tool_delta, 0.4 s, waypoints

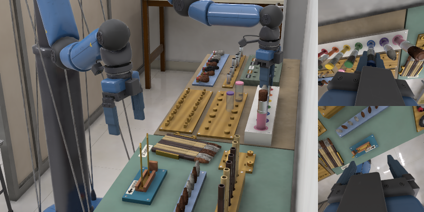R -93 504 1087, 10 99 -7, -56 0 -83, 94. L 346 560 1492, 0 100 0, -59 0 -80, 24. Base. Camera 704, -1 39 92, 100 2 0

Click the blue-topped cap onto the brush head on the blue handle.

R500500500 L499500508500499500515 B500500500
